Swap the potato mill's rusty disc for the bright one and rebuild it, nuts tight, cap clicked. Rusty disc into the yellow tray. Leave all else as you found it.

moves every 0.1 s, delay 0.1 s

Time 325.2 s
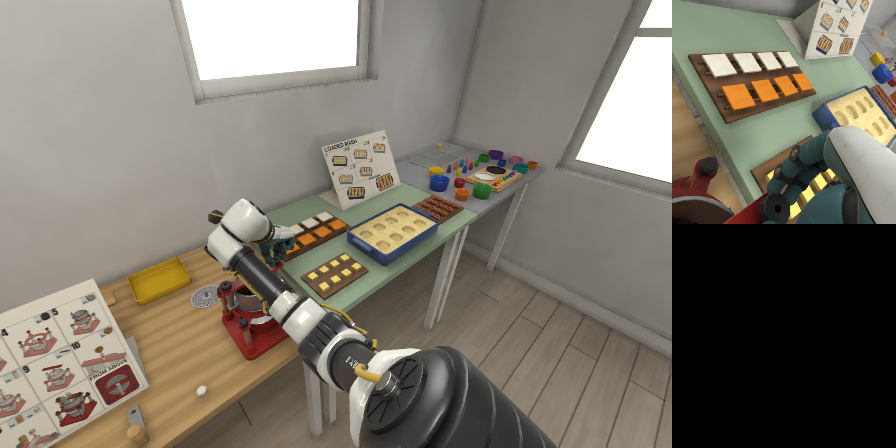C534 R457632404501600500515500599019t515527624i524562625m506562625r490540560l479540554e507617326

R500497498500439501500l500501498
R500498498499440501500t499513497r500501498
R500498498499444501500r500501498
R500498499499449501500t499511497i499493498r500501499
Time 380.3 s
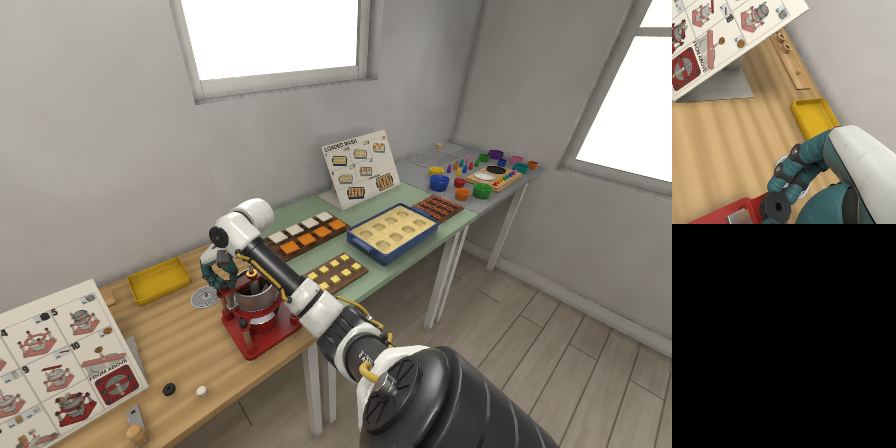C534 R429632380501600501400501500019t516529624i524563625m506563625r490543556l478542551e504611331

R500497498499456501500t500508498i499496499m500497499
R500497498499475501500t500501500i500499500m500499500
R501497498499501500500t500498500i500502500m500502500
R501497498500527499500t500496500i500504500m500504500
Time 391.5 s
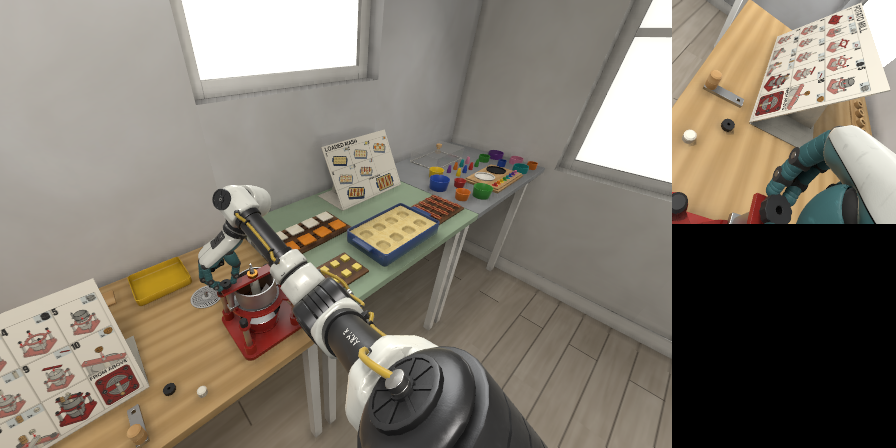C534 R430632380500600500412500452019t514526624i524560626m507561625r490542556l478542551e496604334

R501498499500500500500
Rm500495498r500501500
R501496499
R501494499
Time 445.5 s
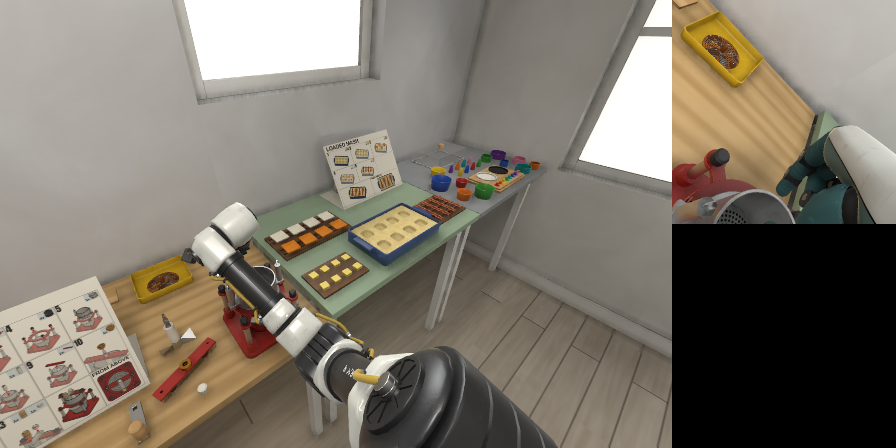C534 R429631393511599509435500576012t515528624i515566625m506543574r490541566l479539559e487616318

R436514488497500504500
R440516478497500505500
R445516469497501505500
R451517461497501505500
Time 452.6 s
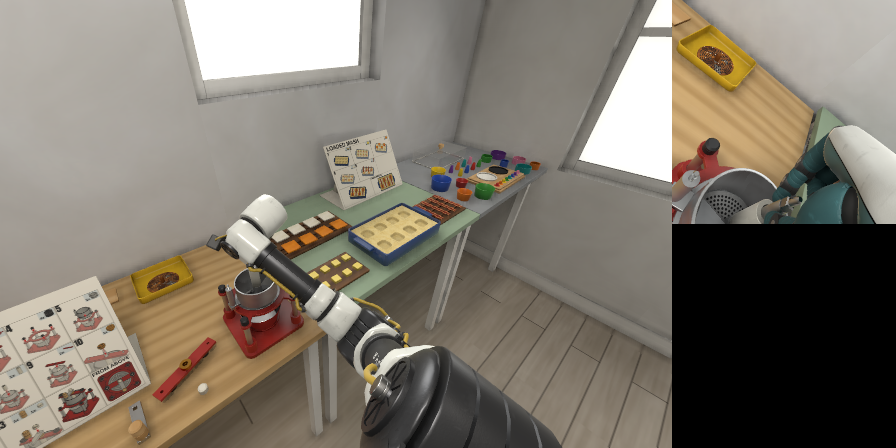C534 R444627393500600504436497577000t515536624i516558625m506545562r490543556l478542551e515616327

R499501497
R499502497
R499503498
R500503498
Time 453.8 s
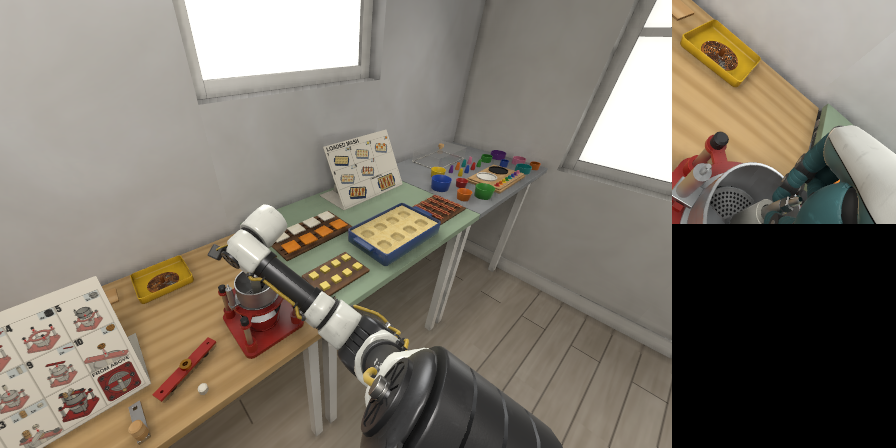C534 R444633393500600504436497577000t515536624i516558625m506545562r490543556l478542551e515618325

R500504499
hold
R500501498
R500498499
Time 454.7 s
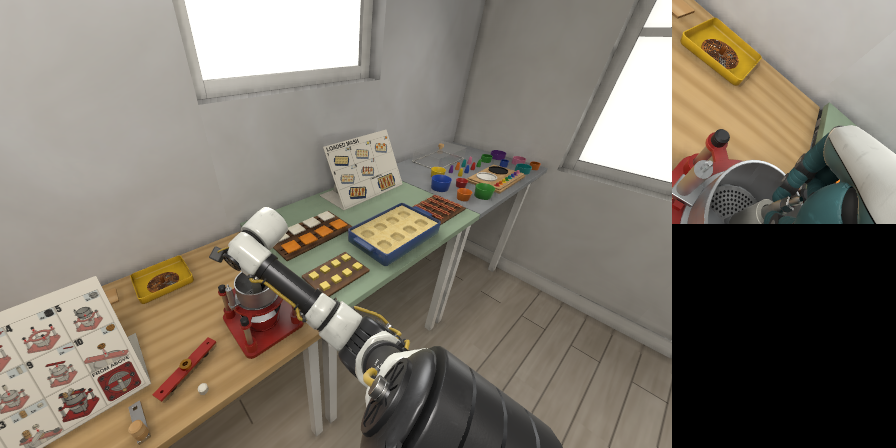C534 R444634393500600504436497577001t515536624i516558625m506545562r490543556l478542551e515619325

Rt501508497i501492497
R500498498t500501500i500499500
Rt500498500i500502500
Rt500496500i499504500
Rt500493500i499507500m500500502r500499501l500499501
R500497499t500493500i499507500r500499502l500500503
R500488498t500496500i500504500m500499507r500498506l500499504
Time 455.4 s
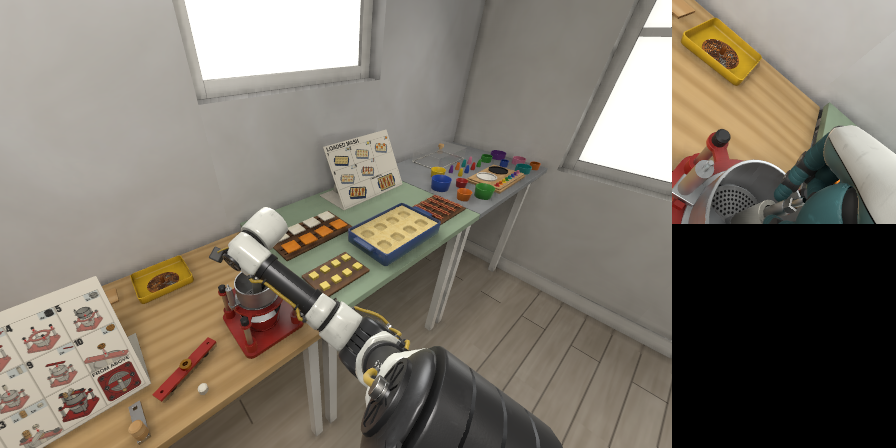C534 R444634393500600504436497577009t515530624i515564626m506545563r490542556l478541552e515619325

R500477498m500497506r500499504l501498506
R500468499m500499507r500498504
R500469499m500500505r500498503l500500502
R500478499m500501504r500499503l500500502
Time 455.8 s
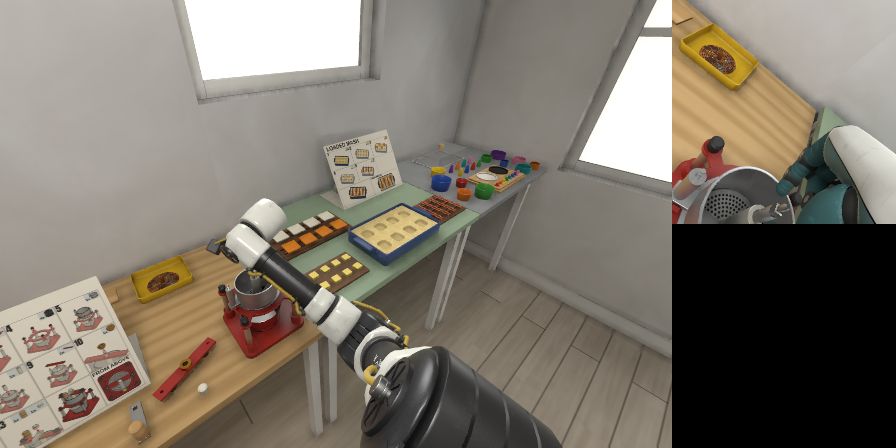C534 R444625393500600504436497577012t515528624i515567626m506543571r490540562l478539558e514615328

R500491498
Rr500501502
Rl501499501
R500498499
Rr500500501
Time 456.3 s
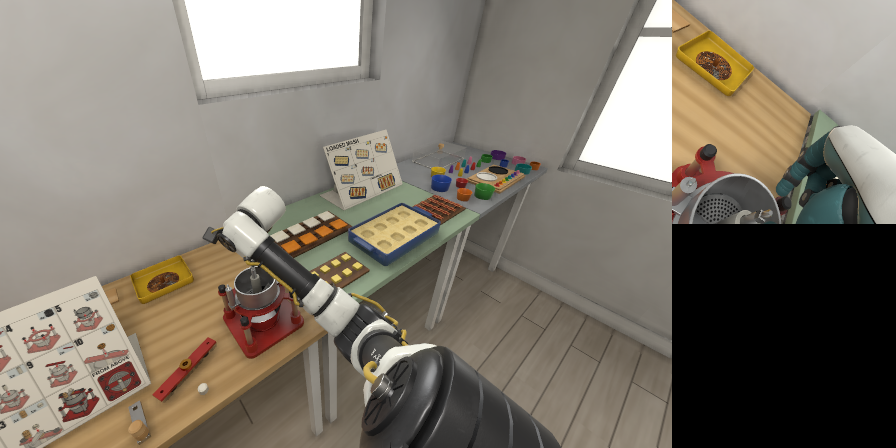C534 R444622393500600504436497577012t515527624i515567626m506543574r490540566l479539560e513615329

hold
R500498499
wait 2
Rt500499500i500502500m500500501
Rt500491502i500512502m499501512
Rt500477502i501524502m498511532
Rt500467499i504531499m498540546
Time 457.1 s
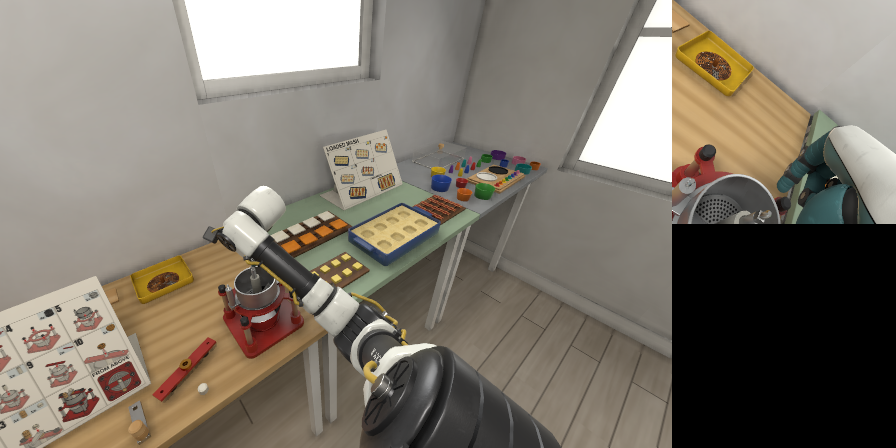C534 R444622393500600504436497577029t515518626i516580628m506544589r490540566l479539560e513615329

Rt500470497i508524497m501560536
Ri507515497m502545516
Rm502526502
hold
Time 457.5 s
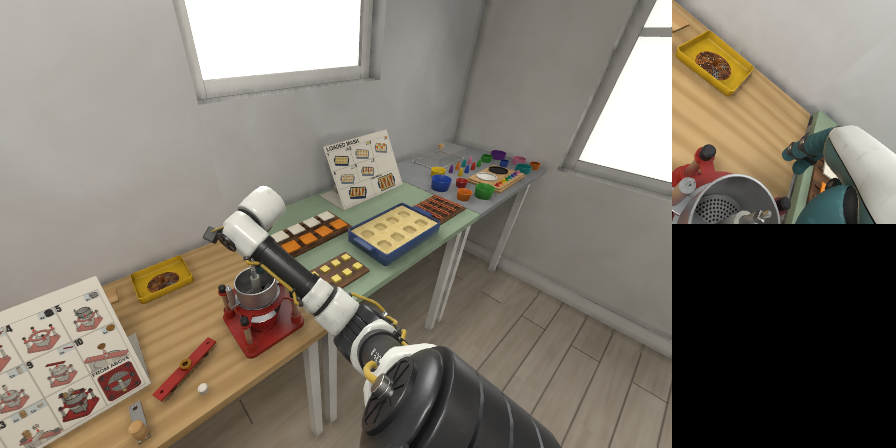C534 R444622393500600504436497577096t515488623i523605624m506602625r490540566l479539560e513615329

Rm500505500
hold
hold
R492504492500497500500t500516501i500486501m500488500
R483512483499495500500t500511501
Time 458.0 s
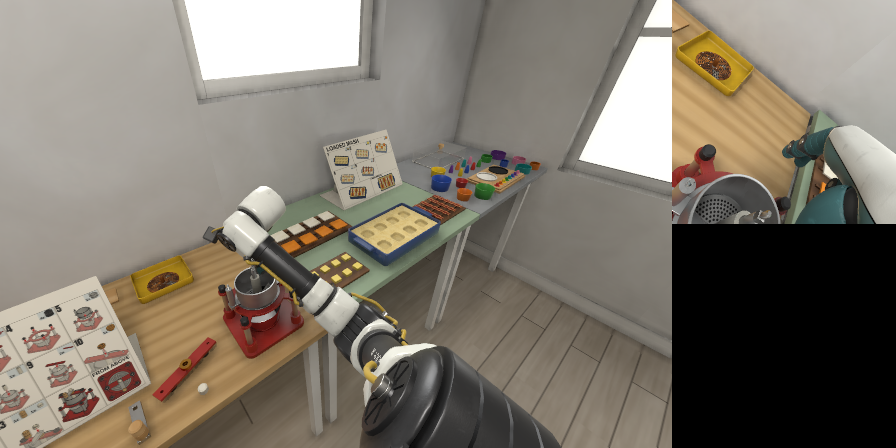C534 R443622392500600504435497576095t515492624i524601625m506603625r490540566l479539560e512615328

R471522472499492500500t500513500i500488500m500488500
R463528465499490500500t500511500i500490500m500488500
R457533460499488500500t500514500i500488500m500488500
R456534459499487500500t500513500i500489500m500488500
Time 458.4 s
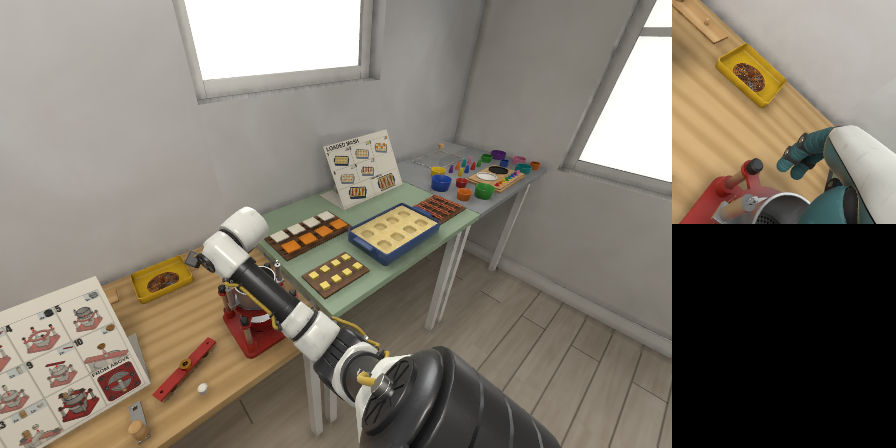C534 R429634380500600502426498567060t515509624i523584626m506586625r490540566l479539560e501623317

R456533459499487500500t500502500i500501500m500499500
R458534460499487500500t501506500i500499500m500497500r500500499l500501499
R459538461499488500500t500503500i500496500m500495500r499500500
R463542464499489500500i500495500m500495500
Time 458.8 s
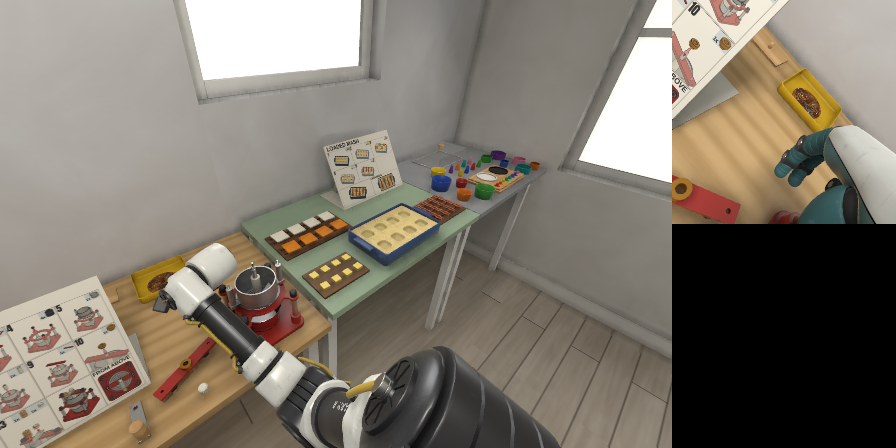C534 R412648364500600501415500553047t515517624i523579626m506580625r490540566l479539559e488627302

R470549470499492500500i500499500m500499500
R479553479500494501500t500507499i500497499m500497499r500501499
R489545489t500499500i500499500m500499500r501500500l500499500
R496533494t500504500i500496500m500497500
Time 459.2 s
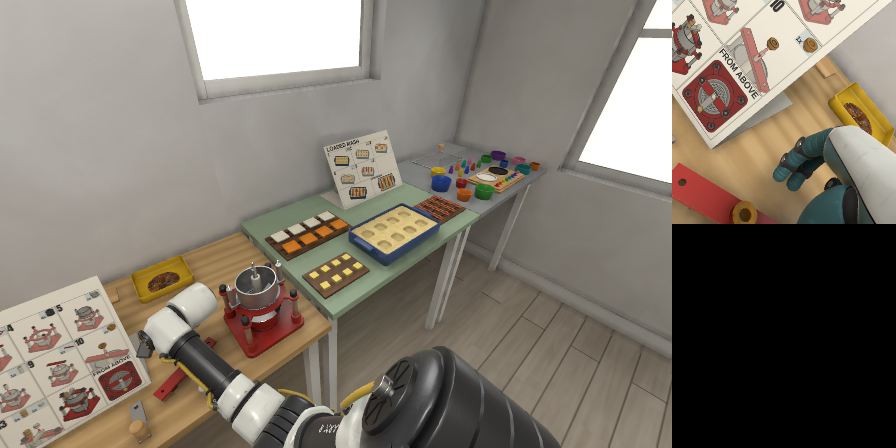C534 R403668356500600500411500545040t515521624i523576625m506576625r490540565l479539559e484629294

R500516498500500500500t500497500i500500501m500500501r500500501
Rt500498500
Ri500501500
hold
hold
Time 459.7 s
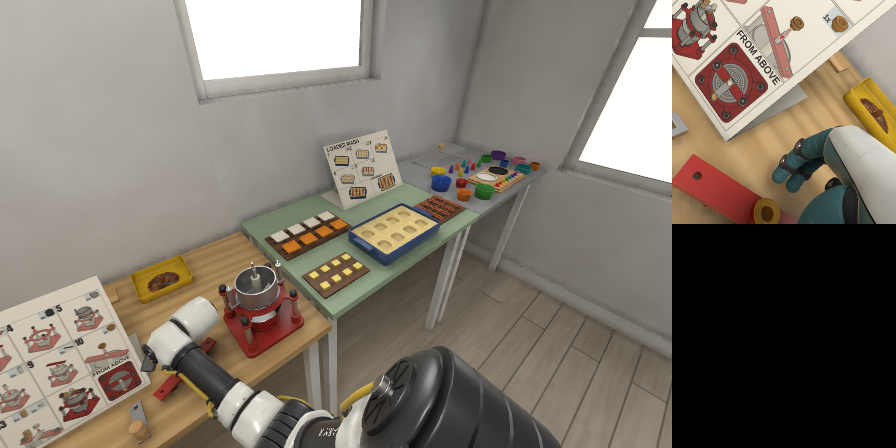C534 R402673355500600499411500545042t515518624i524575626m506576626r490540566l478539559e484629293

R501506499501499500500m500500499
R501513500
R502518499501499500500
R501515499t500505500i500494500m500495500
R501509498m500496500
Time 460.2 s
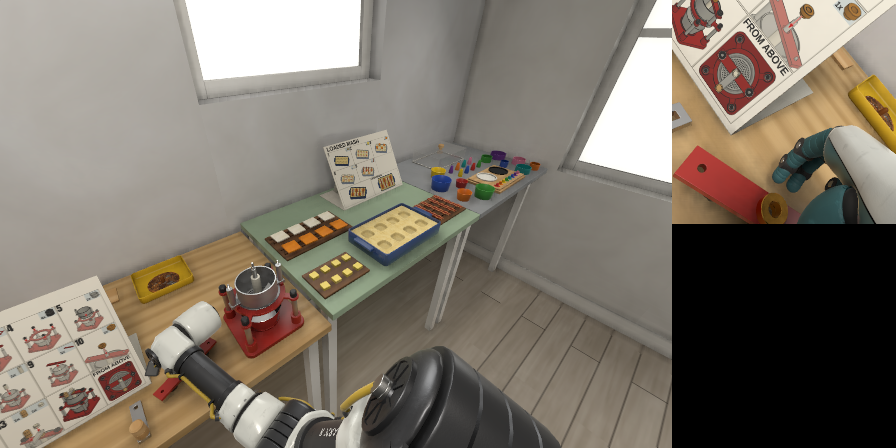C534 R403679355500600500410500544042t515518624i524575626m506576625r490540566l478539559e484629293

R500503499i500494499m500496500
Rt500504500i500494499m500496500
R500498499i500495500m500496500
Rt500504500i500501500m500496500
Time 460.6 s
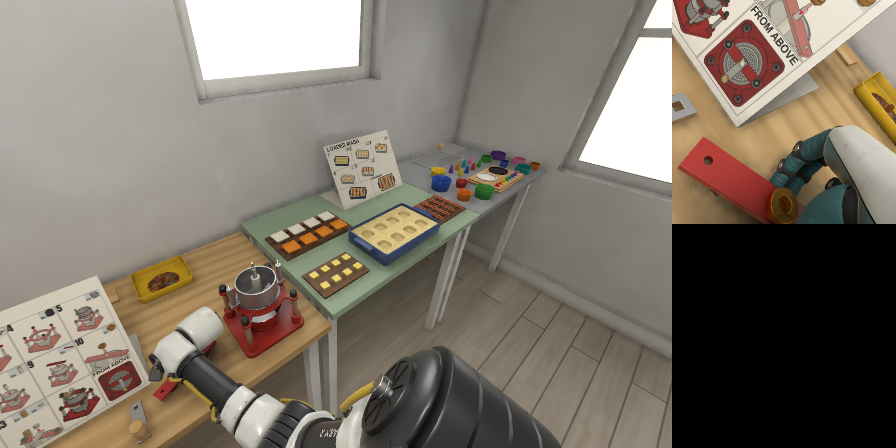C534 R403681355500600501410500544030t515524624i524567625m506570625r490540566l478539559e484629293

Rt500499500m500496500
Rm500496500
Rt500505499i500497500m500499499
Rt501514497i499493499m500496498r500500497l501501498
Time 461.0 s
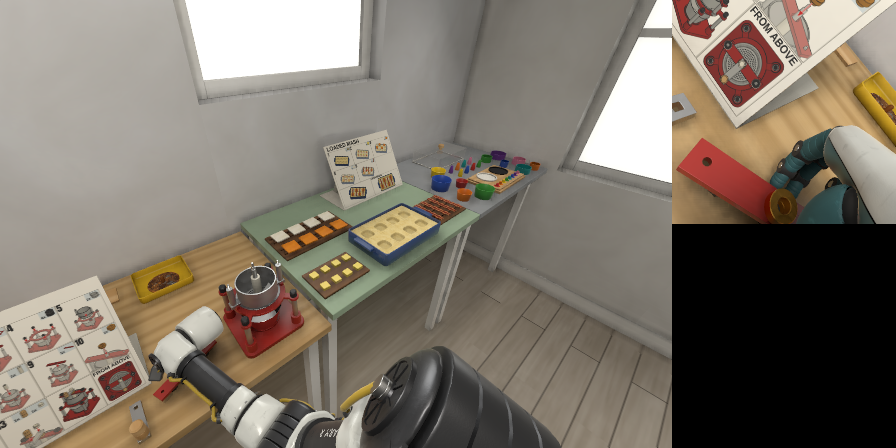C534 R403681355500600501410500544029t515523624i524569625m506566625r490540566l478539559e484629293

Rt502522495i499490498m500493497
Rt502521494i499490497m500490496r500500497l501501497
Ri499489497r500500497
Rm499489496r500500497l500500498
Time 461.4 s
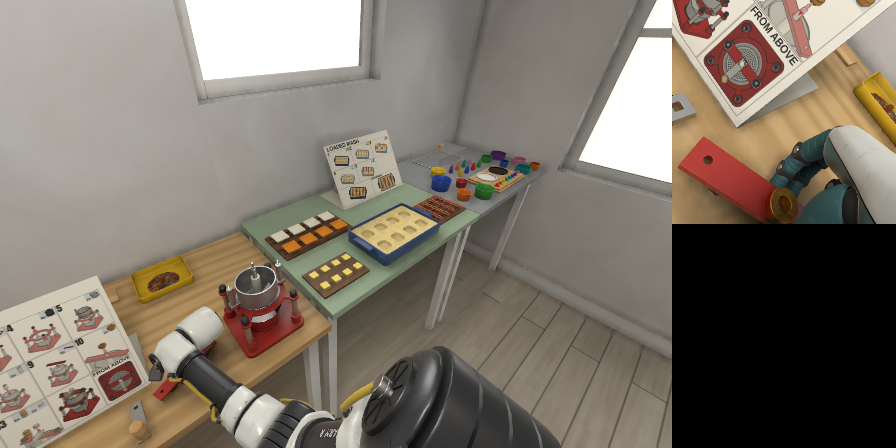C534 R403681355500600501410500544025t515527624i524567625m507567625r490540563l479540556e484629293

R500492499r500500497l500500498
R500481499r500500497l500500498
R500464499
R500446499m500490497r500501497l500501498
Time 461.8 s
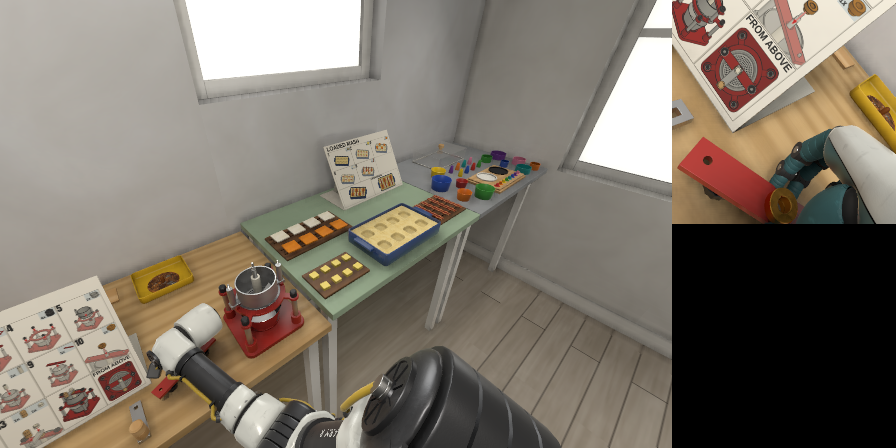C534 R403675355500600501410500544024t515527624i524566625m506566625r490540559l479540554e485629293

R501433499
R502427500500501500500
R506429504499502500500r500501499l500501499
R513430512499504500500
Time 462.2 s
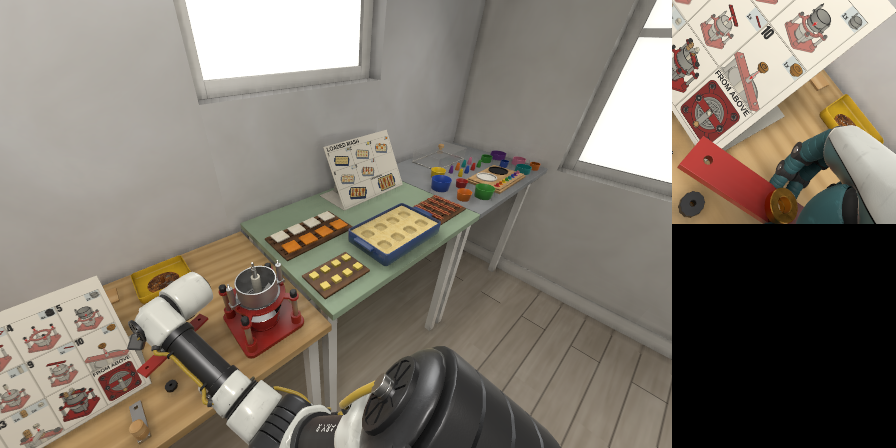C534 R404648356499600501411499545024t515527624i524566625m506566625r490541557l478541552e481627296

R522436520500506500500
R532444529500509500500r499501499l500500499
R540455535500511500500
R546462541500512500500
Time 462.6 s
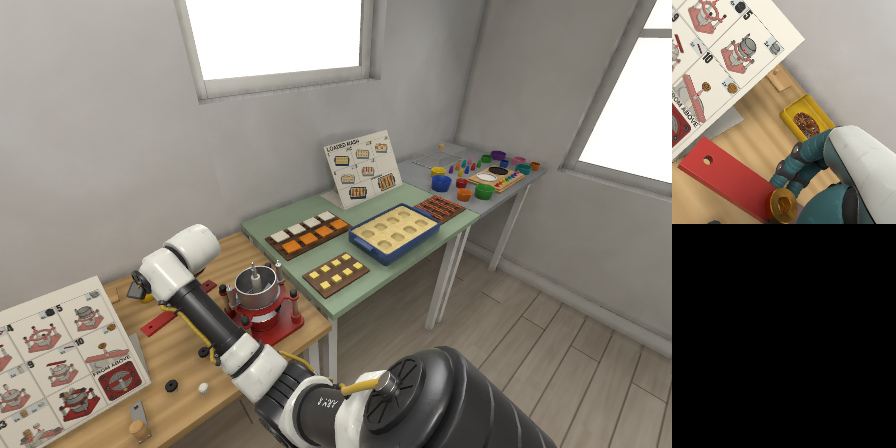C534 R415626367499600501416499555024t515527624i524566625m506566625r490542556l478542551e486622310

R548469542500513499500
R549472544500514500500
R547479542500513500500
R545489540500513500500
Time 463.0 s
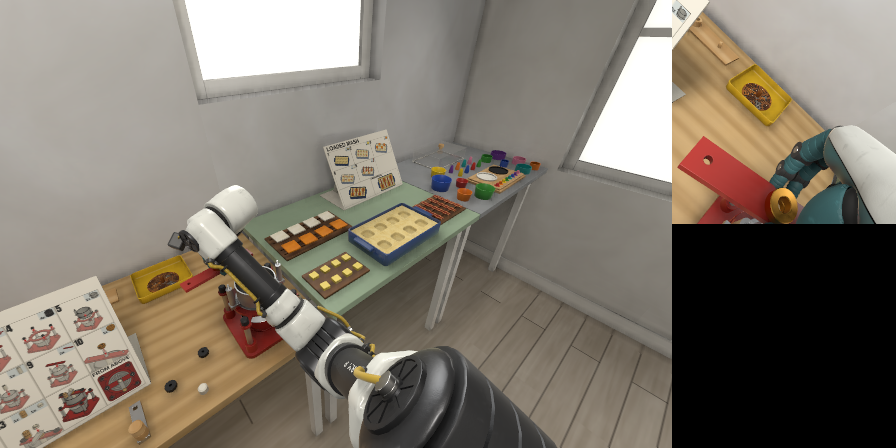C534 R434616384499600501427499569024t515527624i524566625m506566625r490542556l478542551e502615326

R536502532500510500500
R522515519500506500500
R509518506
hold
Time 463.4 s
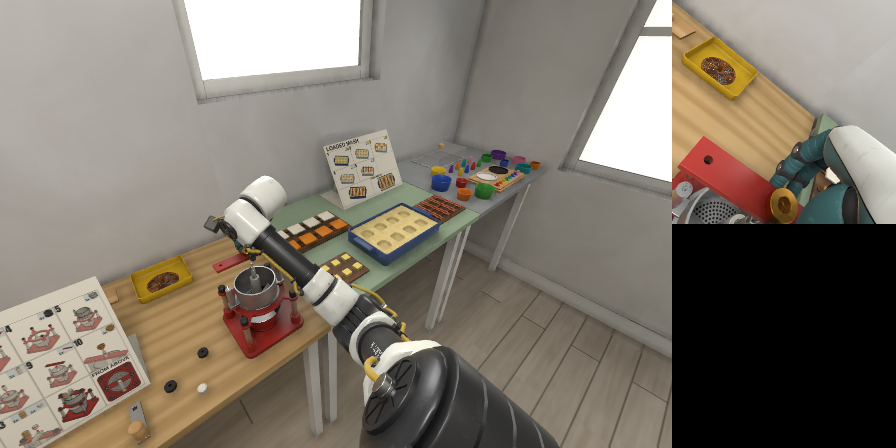C534 R444621394499600500434500575024t515527624i524566625m506566625r490542556l478542551e513612331

R500501498
hold
R500498499
R500498499501501500500
R501503498
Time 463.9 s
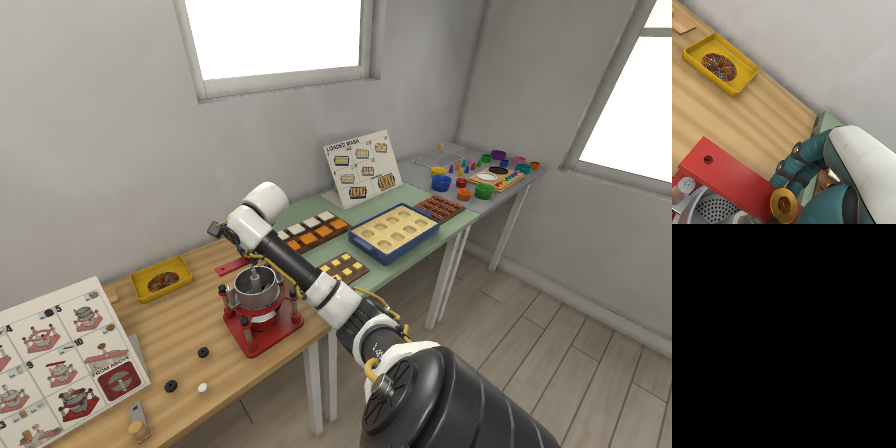C534 R444622394500600501434499576024t515527624i524566625m506566625r490542556l478542551e514613330

R501510497502501499500
R501515498
R500516498
R500514499
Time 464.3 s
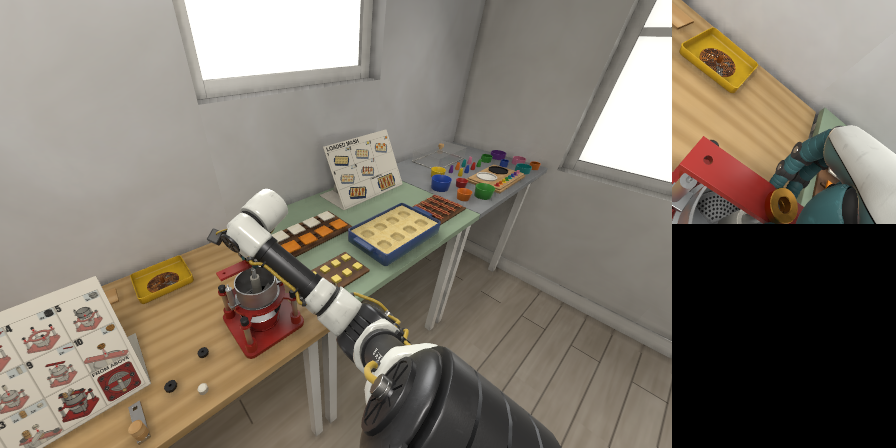C534 R444627394500600502435499576024t515527624i524566625m506566625r490542556l478542551e515615328

R500514499
R500513499
R500511498
R500510498
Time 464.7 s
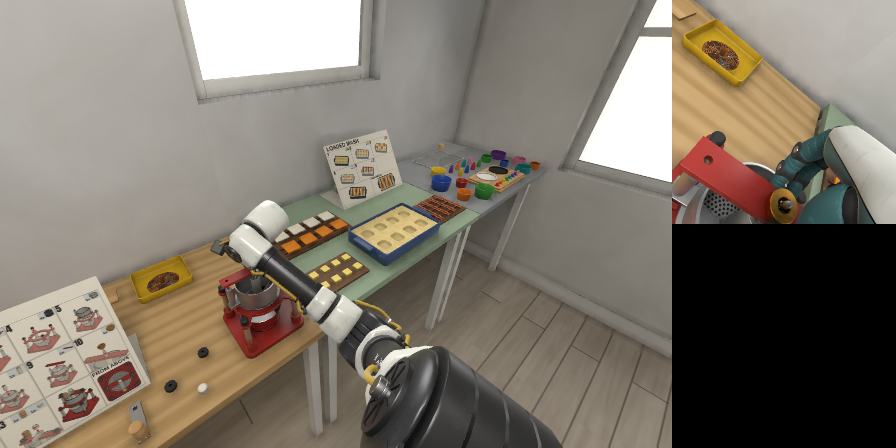C534 R444633394501600502435499576024t515527624i524566625m506566625r490542556l478542551e515617326

R500509499
R500505499
hold
hold
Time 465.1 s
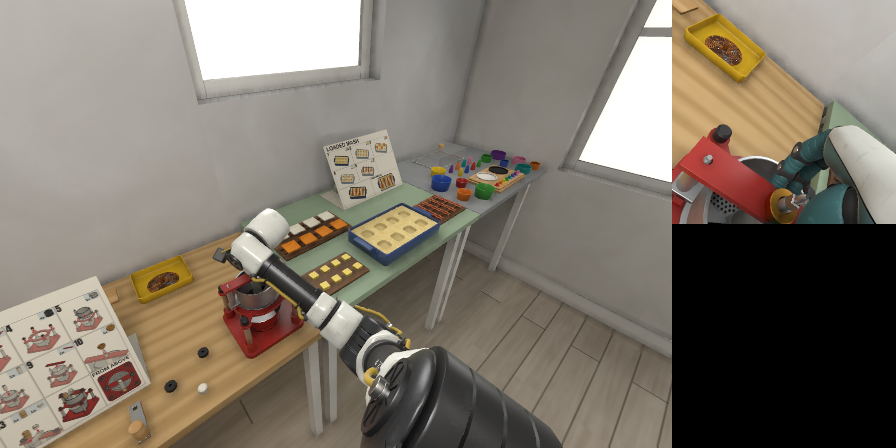C534 R444637394501600502435499576024t515527624i524566625m506566625r490542556l478542551e516618325

Rt501516496i499491498m500492497r500501500
Rt500506499i500497499m500497499
Rt500499500i500501500m500501500r500499500
R500496499500499500500t500497500i500503500m500503500r500499500
R500488499t500496500i500505500m500505500
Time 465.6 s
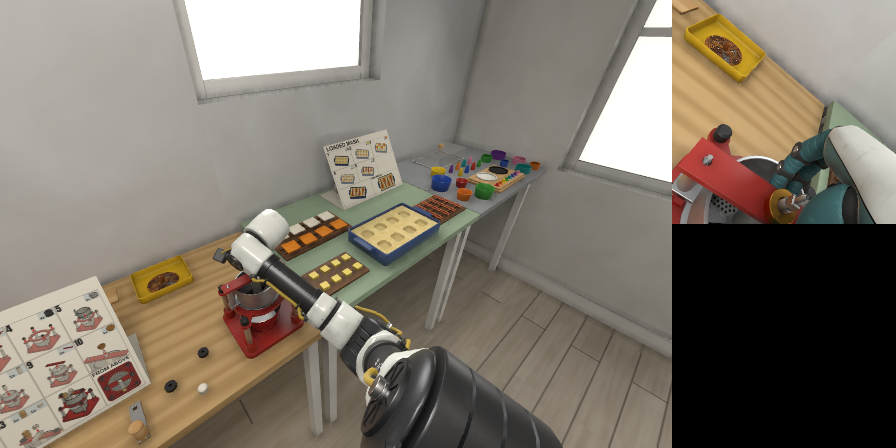C534 R444637394501600502435499576028t515525624i524567625m506568625r490542556l478542551e516618325

R500478499t500493500i500508500m500509500r500499502l500499501
R500470498i500506500m500507500r500499506l501498505
R499469497t500499500i500502500m500502500r500500505l501499504
R491474489500496500500r500499503l501499506
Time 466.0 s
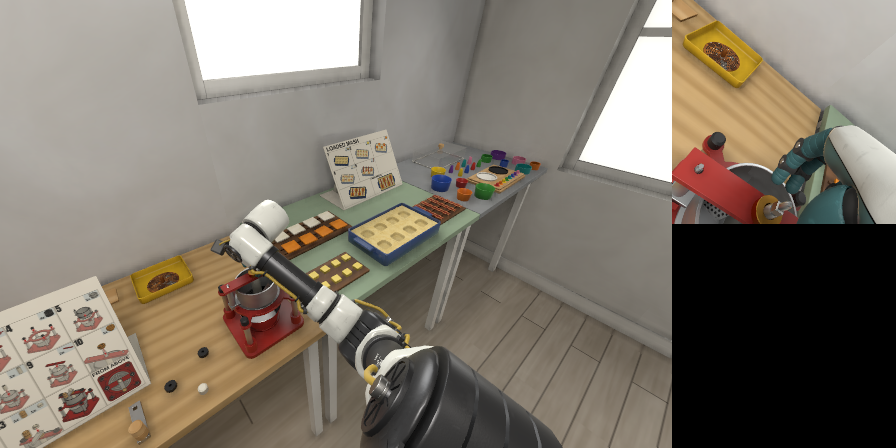C534 R444628394500600502435498576042t515518624i524575625m506576625r490541560l478540554e514615328

R482484479500491500500m500498500r500500502
R469501466499484500500r500500502l500499504
R461516458499480500500r500500502l500500502
R456526453499478499500r500500502
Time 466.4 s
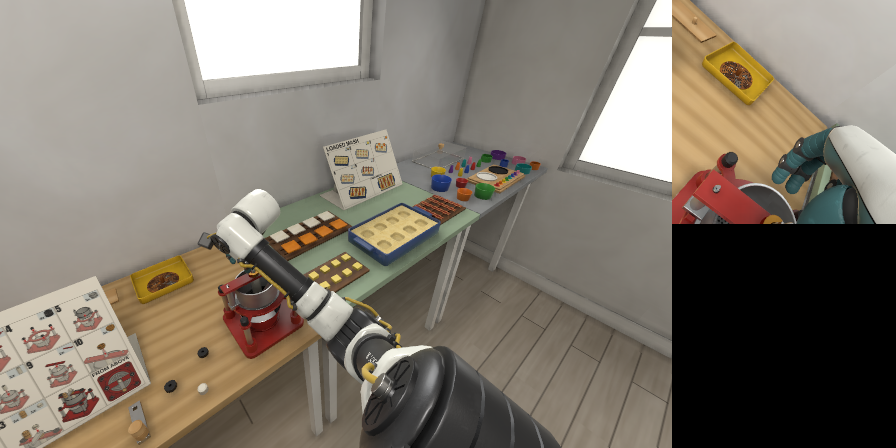C534 R437624387500600502427499568039t515520624i524574625m506574625r490541563l478539558e508617326

R456528452500478500500r500500502
R457528453500478500500r500500502
R457528453499478500500
R458529455499478500500
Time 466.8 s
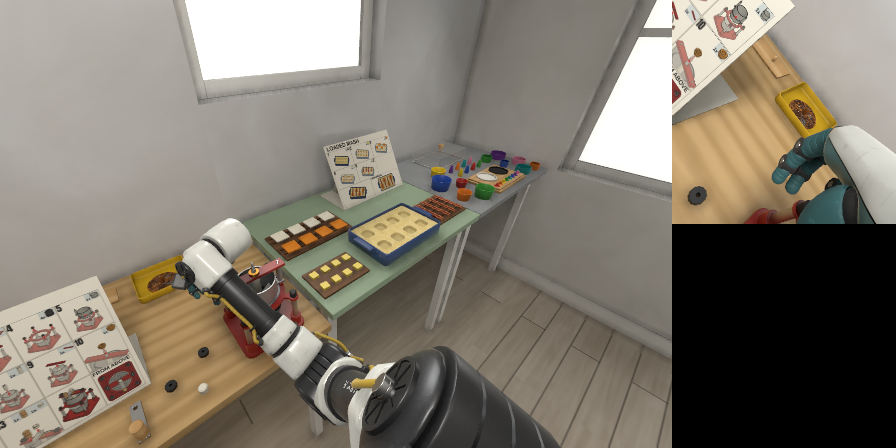C534 R418637366500600501408500539039t515520624i524574625m506574625r490541566l478539560e492625309

R460533456499479500500
R464542460500481501500
R470548467500484501500
R478556475500488500500
